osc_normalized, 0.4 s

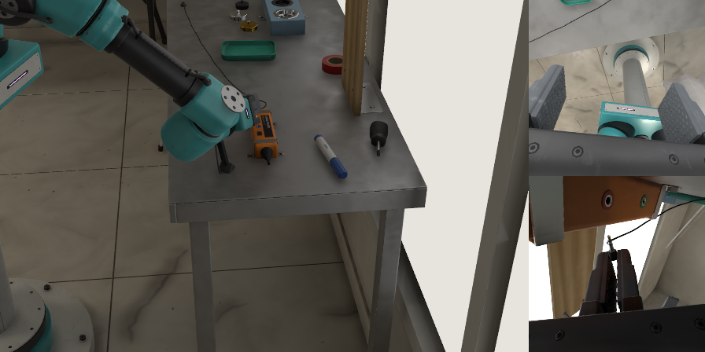R 735 -10 76, 26 95 -18, -92 18 -35, 6. L 557 242 326, 0 0 -100, 0 -100 0, 94. Camera 1136 -1296 801, -23 80 -55, 96 28 0

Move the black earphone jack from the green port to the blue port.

[0.054, -0.014, -0.012, 0.204, 0.299, -0.303, 1.00, 0.000, 0.000, 0.000, 0.000, 0.000, 0.000, -1.00]
